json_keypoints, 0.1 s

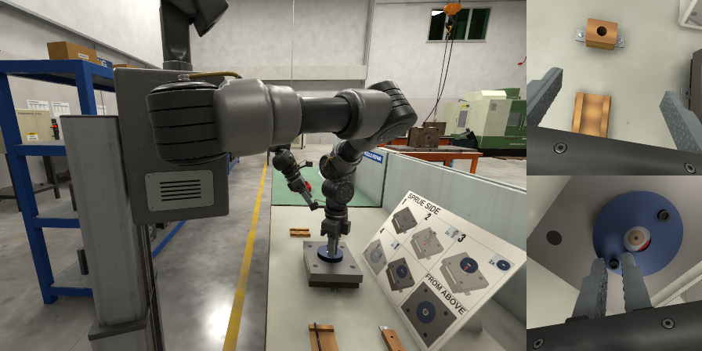R 484 -24 98, 0 0 -100, 80 60 0, 16. L 550 264 172, 53 -24 -82, -41 -91 1, 98. Base. Camera 68 -622 515, 28 93 -23, 96 -29 0
{"right": {"points": [483.8, -24.3, 217.5, 469.7, -34.7, 97.4, 498.3, -13.2, 97.6]}, "left": {"points": [486.6, 293.1, 270.0, 525.5, 210.3, 172.4, 573.8, 318.3, 171.7]}, "base": [0.0, 0.0, 0.000]}

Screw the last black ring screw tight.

{"right": {"points": [484.1, -24.2, 218.3, 479.1, -32.4, 98.3, 489.3, -15.2, 98.4]}, "left": {"points": [486.7, 293.1, 270.3, 525.6, 210.3, 172.8, 573.9, 318.3, 172.0]}, "base": [-0.1, 0.0, 0.000]}
